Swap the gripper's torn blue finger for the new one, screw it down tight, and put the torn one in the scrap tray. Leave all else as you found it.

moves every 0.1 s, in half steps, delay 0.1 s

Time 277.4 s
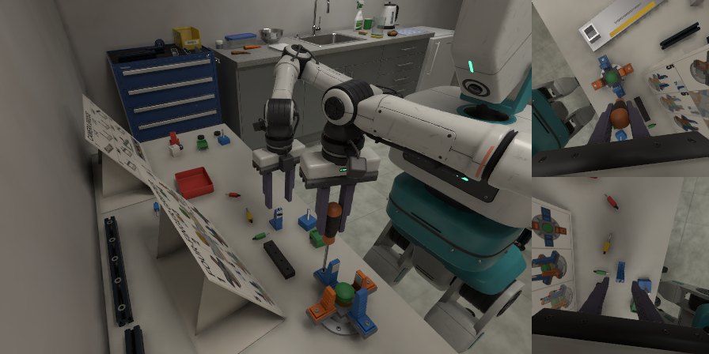C535 R506636409500600500588500548052e519559483 L530611358500600499401500483030e584549306

L498506499500516500500
L500500500500498500500
hold
hold
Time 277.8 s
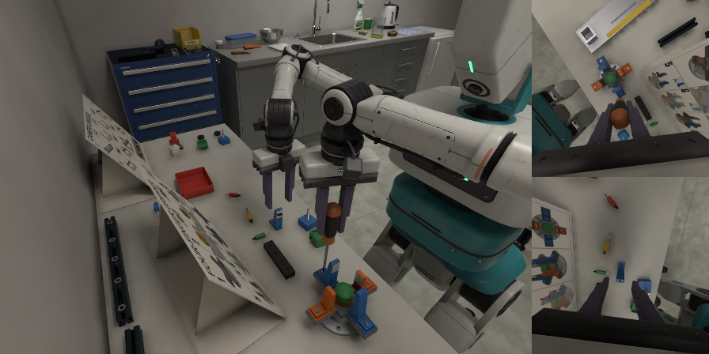C535 R506636409500600500588500548052e519559483 L530611358501600500401501485030e583549306

hold
hold
R498514501500498500500 L500478500
R498530501 L500452500
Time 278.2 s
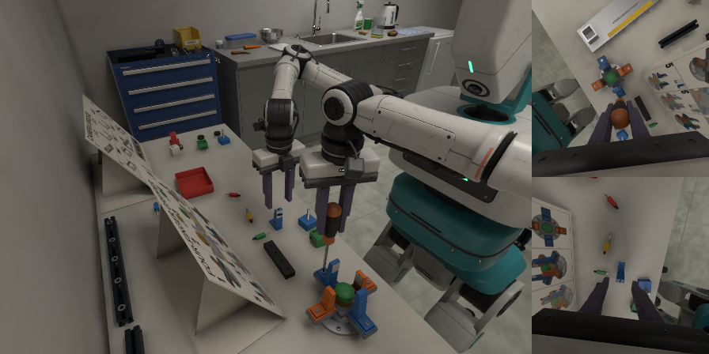C535 R505636409499600500588501548052e519559483 L530611358501600500401501485030e583549306

R499544502 L500424500
R499552502e489532501 L500410500
R500548500 L499422502
R500536500 L499446502
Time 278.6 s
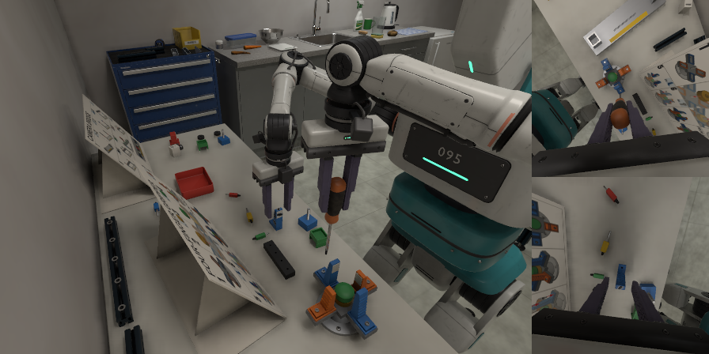C535 R505647410500600500587500549052e517565482 L530592358501600500401500485030e585542311

R500518500 L500472500
hold
L500500500
R500500500500500500460
R500500500500500500460
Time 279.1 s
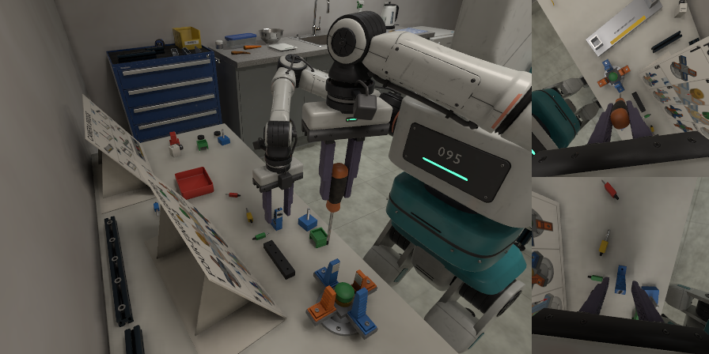C535 R505650410500600500587500549052e517566482 L530588358501600500401500485030e586541312

R500500500500500500460
hold
R500500500500500500461
hold
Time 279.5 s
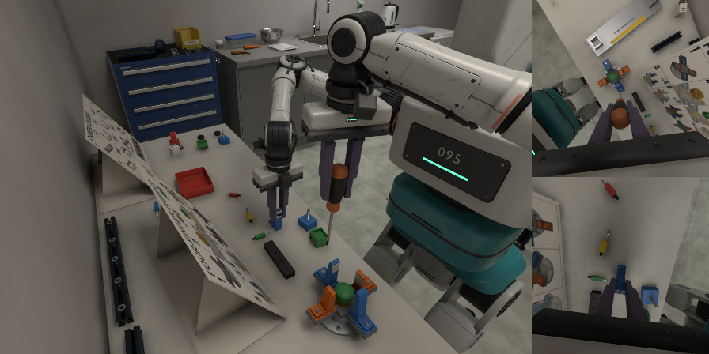C535 R505650410500600500587500549021e517566482 L530589358501600500401500485030e586541312

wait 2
R500480500
R499458502500498500500
R489436509500496500500
R473420519500492500500
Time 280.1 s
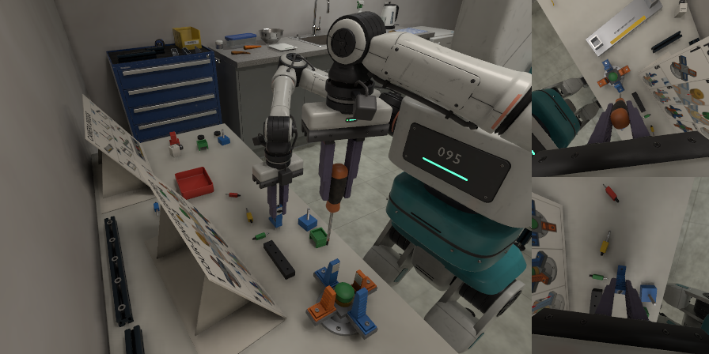C535 R505643410499600500587501550021e518564484 L530589358501600500401500485030e586541312

R452422536500484500500
R433434551502476501500
R418452559502472501500
R412466564502472501500e509502513
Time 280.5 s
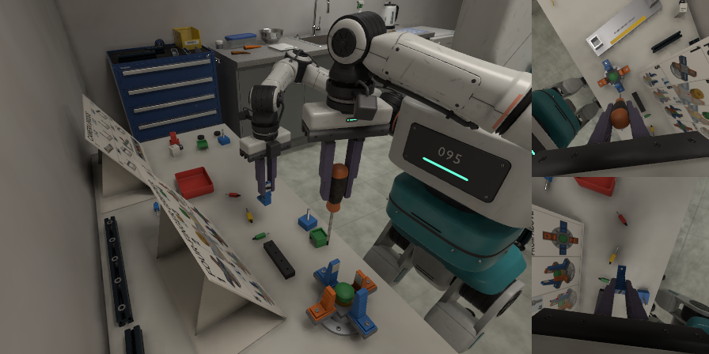C535 R495629417500600499580501560021e521564488 L530589358500600500401500485030e586541312

R409480567502470501500e506502508
R407488568501470502500e499506502
R406496570501470502500e493504494
R404502570501468502500e489500486
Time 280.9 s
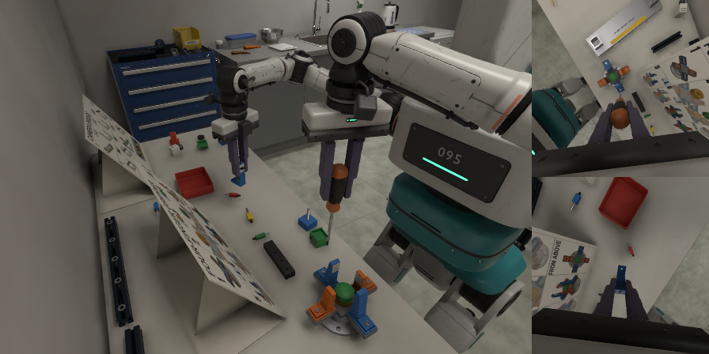C535 R475623432500600499565500576021e522565490 L530589358500600500401500485030e586541312

R407508568501468502500e483500478
R407514568501470502500e479500471
R405520568501470502500
R407524566501470502500
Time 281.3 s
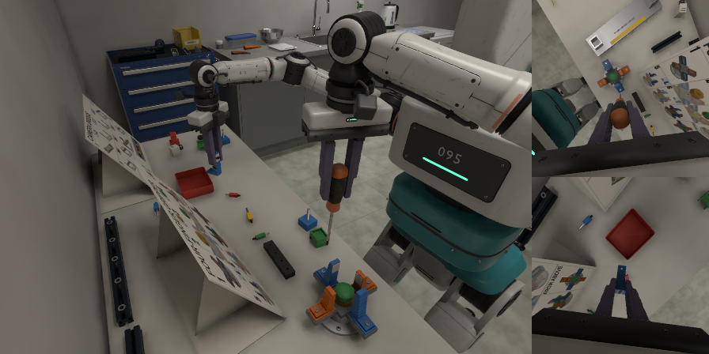C535 R455624447501600499545500589021e519565486 L530588358500600500401500485030e586541312

R420530558503474505500
R434538545503480505500
R459540525503488503500
R483538509
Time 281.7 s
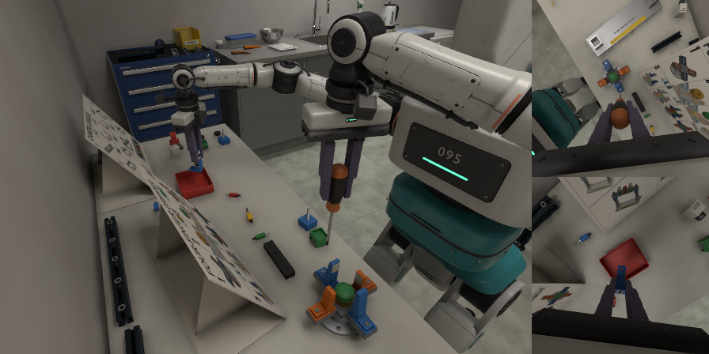C535 R438630460501600499527501596021e512568473 L530588358500600500401500485030e586541312

R493524502501498502500
hold
hold
R500500500
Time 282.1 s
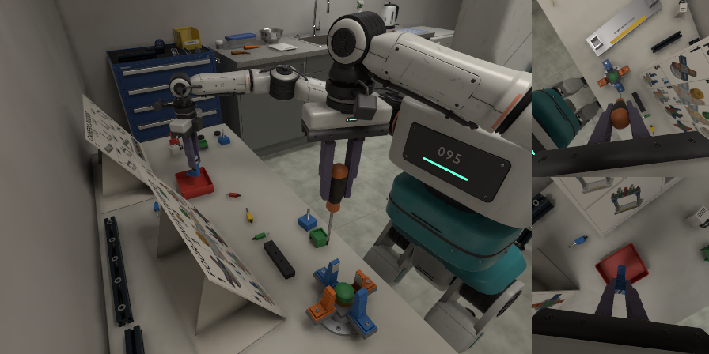C535 R436636461500600500524500597021e510571472 L530589358501600500401500485030e586541312

R500502500
R500516500
R500532500
R500544500
R500546500
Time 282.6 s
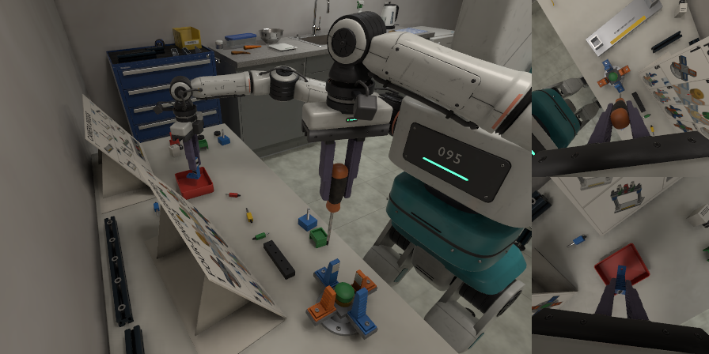C535 R436641461500600500524500597021e510573473 L530589358500600500401500485030e586541312

R500538500
R500526500
R500514500
hold
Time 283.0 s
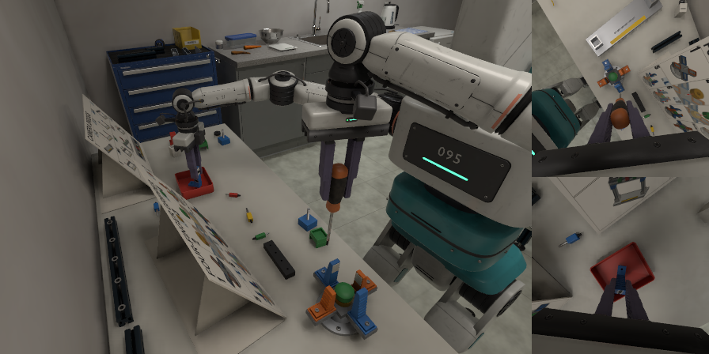C535 R436648461500600500524500597021e510576473 L530589358501600500401500485030e586541312

hold
hold
R500500500500500500525
hold
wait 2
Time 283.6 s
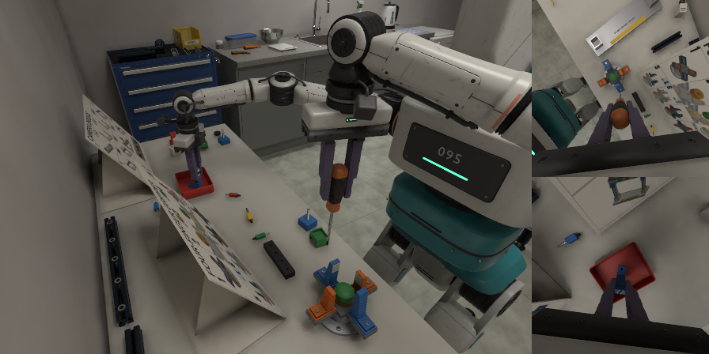C535 R436648461500600500524500597029e510576473 L530589358500600500401500485030e586541312

hold
hold
R500488500 L497502503503506503500
R500466500 L491506510508514507500
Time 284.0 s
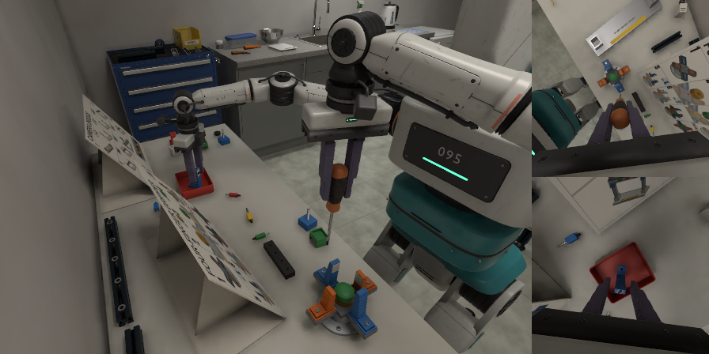C535 R436648461500600500524500597046e510576473 L530589358500600500401500485030e586541312

R502444499500498500506 L483512516513528512500
R506430495500496500500 L474516526519542520500
R520430481494480498505 L468520532523550528500
R542436456488456497500 L464522535524554532500
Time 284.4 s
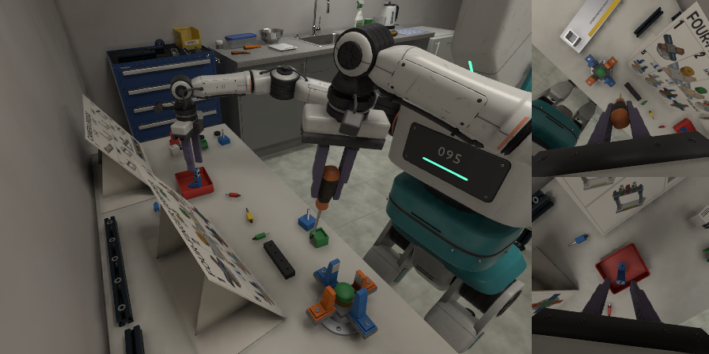C535 R437635460499600499521501598046e511572473 L525592363490599513401488510030e586545307

R562442437482436497503 L462522537522556538500
R577444425477422499500e528484546 L462522537519556541500e505552454
R582446420474418503504e525488543 L463520535516554544500
R583448416472416504500 L464520535513550548500
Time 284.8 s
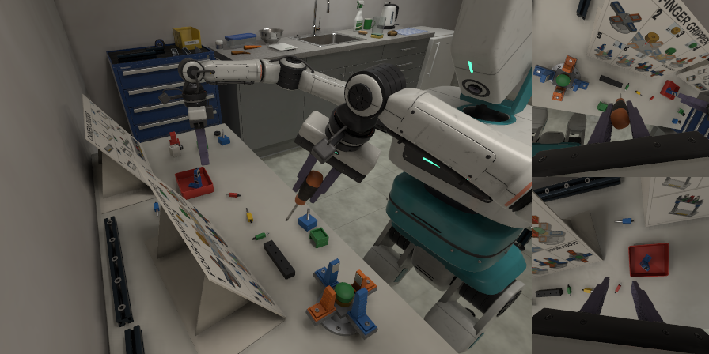C535 R453621443504599484463517591054e518567485 L516597372470587539426453548030e587559294

R584450414471416508500 L464520535512546550500
R583450416469418512500 L468516532509542548500
R583450416466418515500 L474512526506534542500
R584452414465420519500 L480510519503524532500
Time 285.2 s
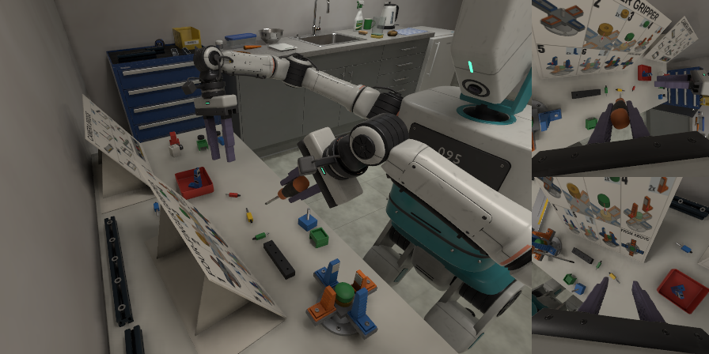C535 R471610425510594467415526546055e522568491 L509601379457570556466429562030e587573288

R582452414465422521500 L488506511503514520500
R584452414463422525500e508496509 L496502505502506509500
R584454412462424528500e508498509
R583456412461428532500
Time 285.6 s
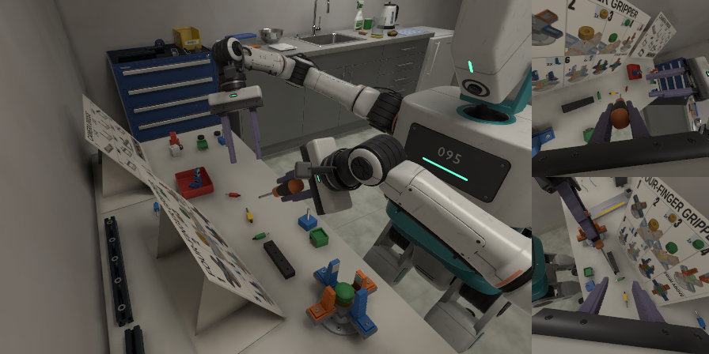C535 R487600408516587453401514492055e523568493 L507602381454565560477426563030e588577287

R574468420466438530500
R558486430472454523500
R543512440481472513500
R529542446490488505500
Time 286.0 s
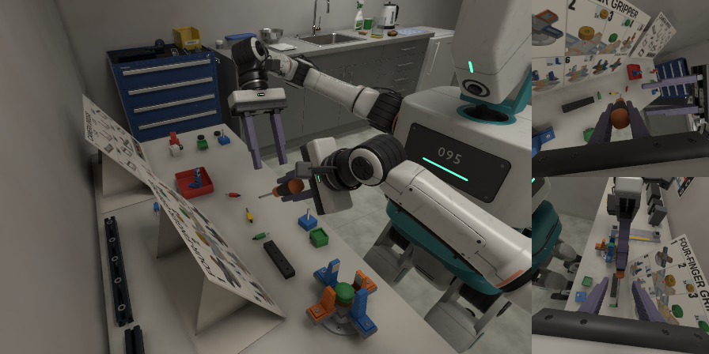C535 R503596390520579442414486451055e522570492 L507602381454566560477426563030e588577287

R518552453
R511544464
R506528479500500500460
R502512492500500500460
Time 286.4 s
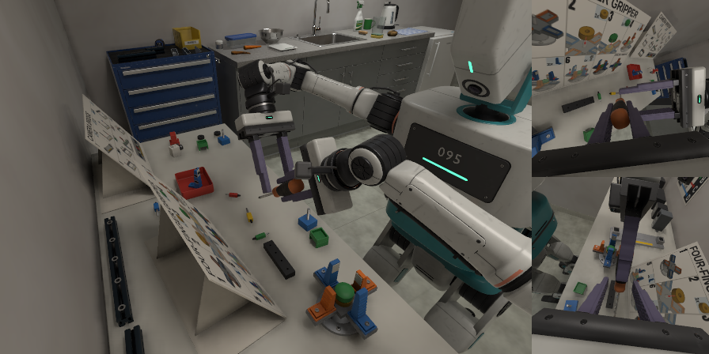C535 R506605383521578441415485450055e520571490 L507602381454566560477426563030e588577287

R501502498500500500460
hold
R500500500500500500460
R500500500500500500471
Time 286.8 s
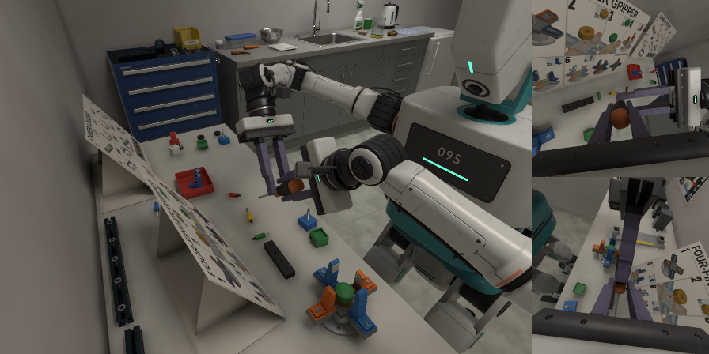C535 R506606382521578441415485450028e520571490 L507602381454566560477426563030e588577287

hold
hold
hold
hold
L500500500500500500525
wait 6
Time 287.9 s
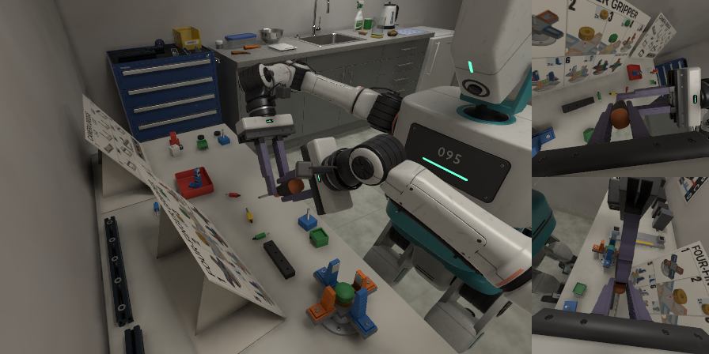C535 R506606382521578441414485450027e520571490 L507602381454566560477426563033e588577287

hold
hold
hold
L506492493
L514478481
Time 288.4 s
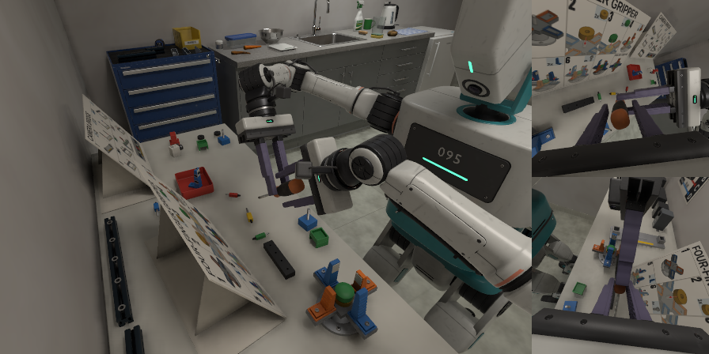C535 R506606382521578441415485450027e520571490 L507602381454566560477426563055e588577286

L527462466
L537450453
R495500509502504499500 L541442445
R488502528506510495500 L541440447
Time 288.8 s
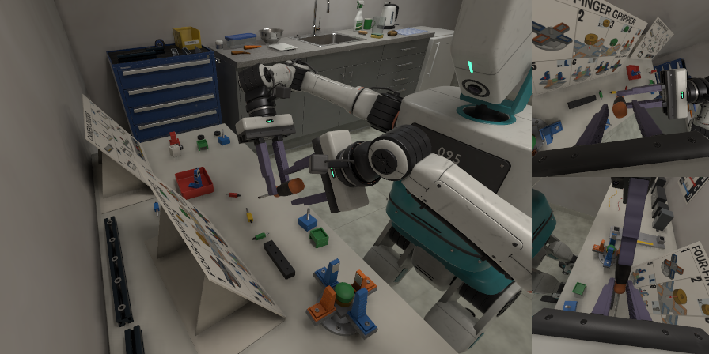C535 R506606382521578441414485450027e520571490 L514593372454565560477426563055e596573280

R474504551513516491500e513500519 L536450456
R461508576520522489500e517500522 L526464468
R454514593524530488500e520502525 L514478481
R449516602527534487500 L504492493
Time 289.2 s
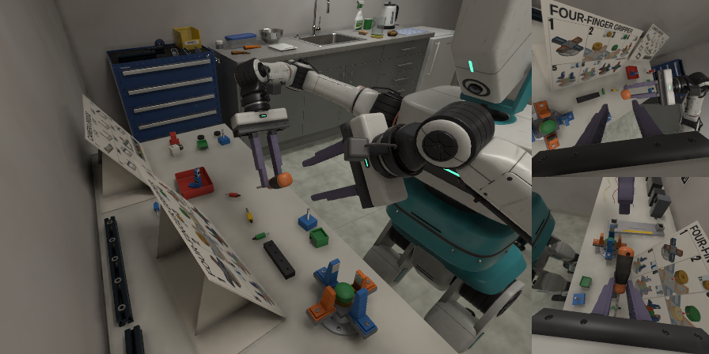C535 R501607393519582446409494460027e523572493 L520583364454565560477426563055e601571277

R447516607527536487500
R445518609526538489500
R445520607528538492500
R445520607528538492500
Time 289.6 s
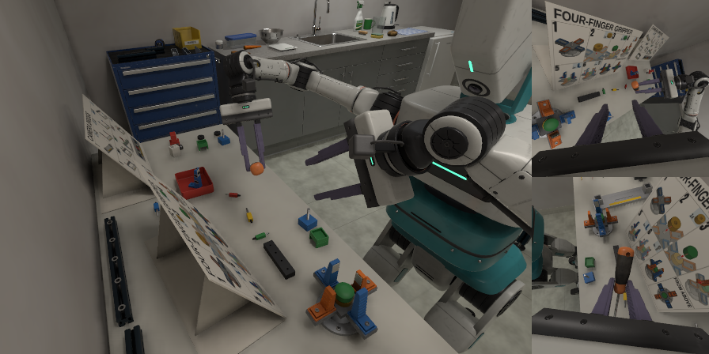C535 R489611416514589458401509486027e527574498 L521582363454566560477426563055e602571276

R445522607525540493500
R447524609524540497500
R447526609524540497500
R445528607523540499500e505498504
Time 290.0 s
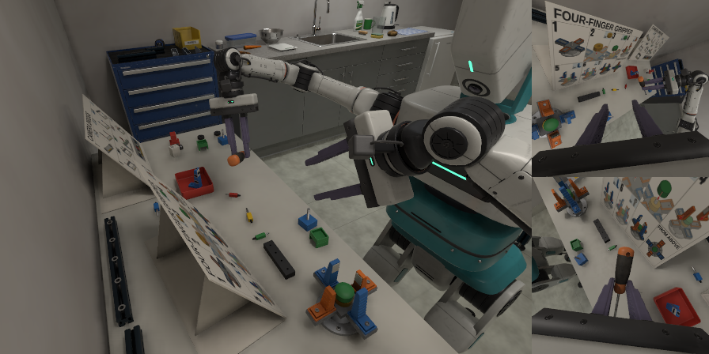C535 R477616440509595471403514518027e529576501 L521582363454566560477426563055e602571276

R446530605525540501500
R446530605522540502500
R446536605522540502500
R446538605522540504500
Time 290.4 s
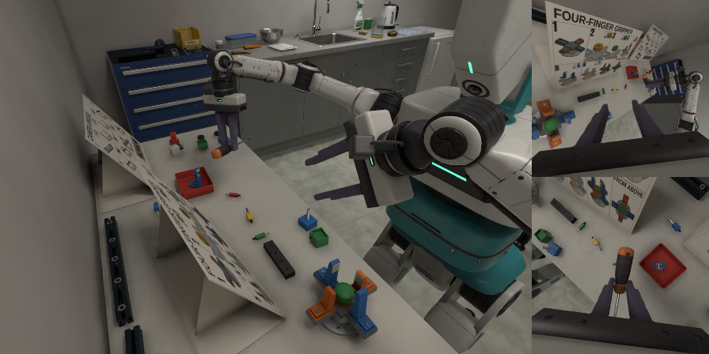C535 R464623466503599487415509552027e530577501 L521582363454566560477426563055e602571277

R447542601521540506500
R449546600519540508500
R450554598518536510500
R452564592518534510500
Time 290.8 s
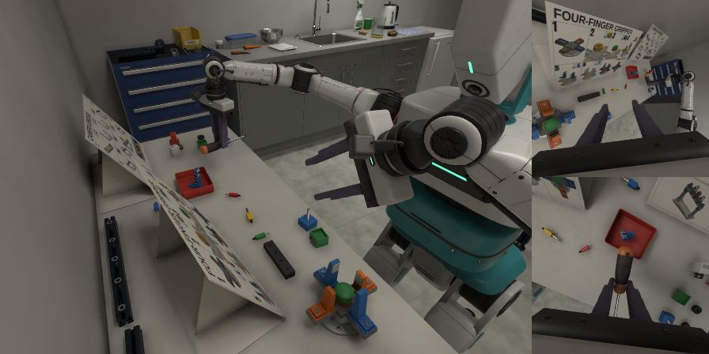C535 R453633489498600501435498576027e528578500 L521582363454566560477426563055e602571277

R458572577516530509500
R466582557510522507500e488510486
R479578535507514506500e491506489
R490562514e495512496
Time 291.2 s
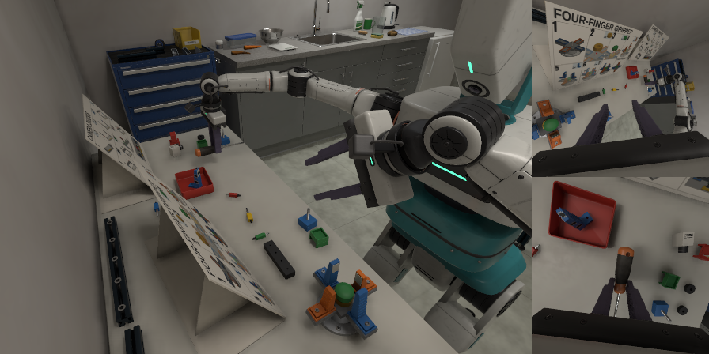C535 R446650504495599511452488587027e525579497 L521582363454566560477426563055e602571276

R496544501e499510498
R500530500e498506499
R498516499
hold
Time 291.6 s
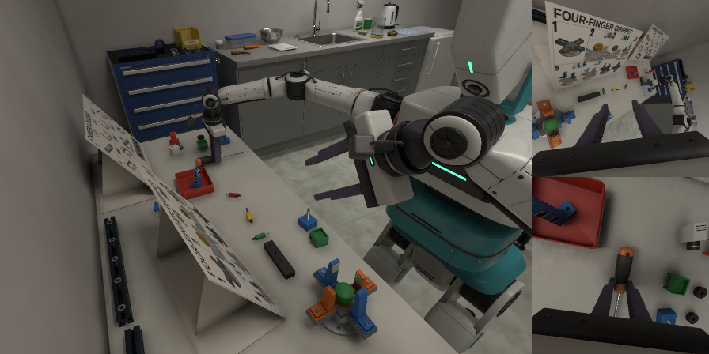C535 R445658505493599512453486587027e524581496 L521582363454566560477426563055e602571277

hold
R500500500500500500514
R500500500500500500513
hold
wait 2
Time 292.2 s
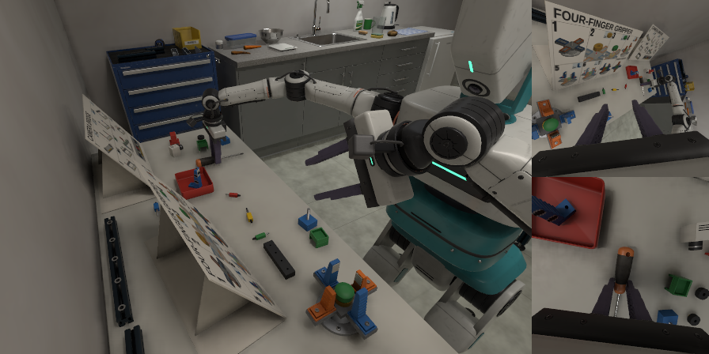C535 R445659505493599512453486587027e524581496 L521582363454566560477426563055e602571276

hold
R500498500
R501480496
R504458495
